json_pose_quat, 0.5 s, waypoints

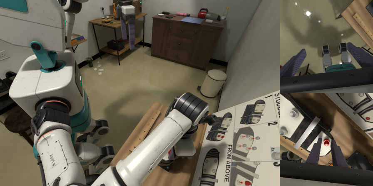R 426 -442 169, 0 1 -100, -36 -93 0, 28. L 433 81 387, 0 0 -100, 0 -100 0, 128. Base. Camera 251 -575 660, 25 67 -70, 93 -36 0
{"right": {"position": [0.426, -0.442, 0.169], "rotation": [0.002, -0.983, 0.183, 0.003], "gripper": 0.028}, "left": {"position": [0.433, 0.081, 0.387], "rotation": [0.001, 1.000, 0.001, 0.000], "gripper": 0.128}, "base": [0.000, 0.000, 0.000]}

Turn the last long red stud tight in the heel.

{"right": {"rotation": [0.002, -0.997, 0.077, 0.003], "gripper": 0.013}}
